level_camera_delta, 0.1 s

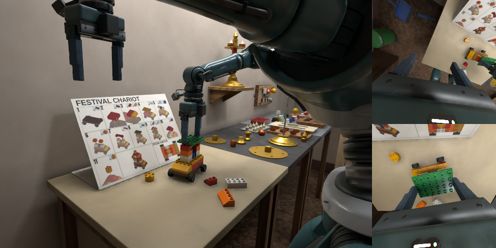R 25 205 775, -1 100 -1, 48 2 88, 88. L -181 2 481, -1 100 0, 48 0 88, 88. Base. Camera 346, 1 21 98, 100 -3 0

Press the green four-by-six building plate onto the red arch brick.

R500497500500500500490 L500500500500500500500 B500500500
